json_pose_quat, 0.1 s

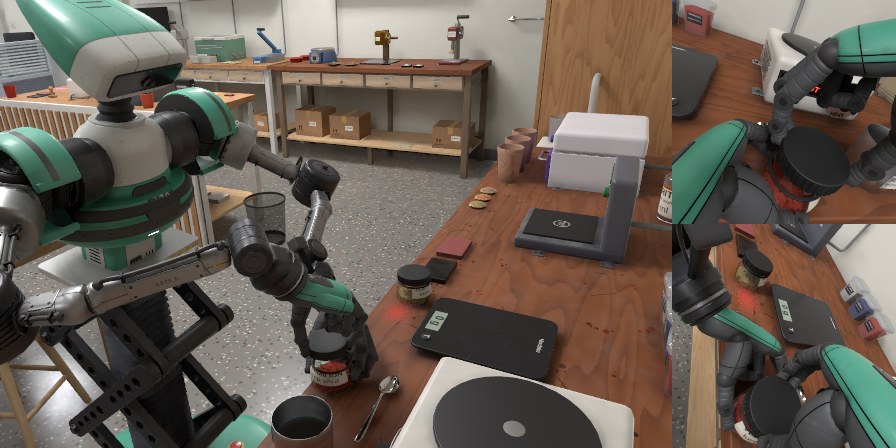R 560 -114 80, 1 1 -100, 58 82 1, 55, tips 16 11 125, 24 82 125, 7 80 125, -10 43 56, -22 42 51. L 559 -104 21, 14 -82 -55, -99 -17 0, 60, tips 14 -11 125, 23 -86 126, 6 -86 125, -10 -40 61, -21 -40 55. Camera 907 -681 564, -45 80 -40, 88 48 -5
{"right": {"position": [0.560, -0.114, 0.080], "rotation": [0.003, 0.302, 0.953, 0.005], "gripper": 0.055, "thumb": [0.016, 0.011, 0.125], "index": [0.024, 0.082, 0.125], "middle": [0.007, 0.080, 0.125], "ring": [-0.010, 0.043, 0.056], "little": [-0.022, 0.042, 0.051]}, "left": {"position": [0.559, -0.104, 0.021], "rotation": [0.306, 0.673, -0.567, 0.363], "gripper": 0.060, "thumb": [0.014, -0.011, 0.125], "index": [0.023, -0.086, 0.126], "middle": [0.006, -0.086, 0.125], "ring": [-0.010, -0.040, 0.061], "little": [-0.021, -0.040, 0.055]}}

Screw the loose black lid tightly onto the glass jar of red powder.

{"right": {"gripper": 0.040, "thumb": [0.020, 0.054, 0.112], "index": [0.022, 0.057, 0.120], "middle": [0.006, 0.061, 0.120], "ring": [-0.011, 0.043, 0.056]}, "left": {"position": [0.558, -0.105, 0.022], "rotation": [0.308, 0.673, -0.566, 0.364], "gripper": 0.047, "thumb": [0.016, -0.025, 0.123], "index": [0.023, -0.079, 0.126], "middle": [0.006, -0.076, 0.124], "ring": [-0.010, -0.040, 0.064], "little": [-0.021, -0.039, 0.059]}}
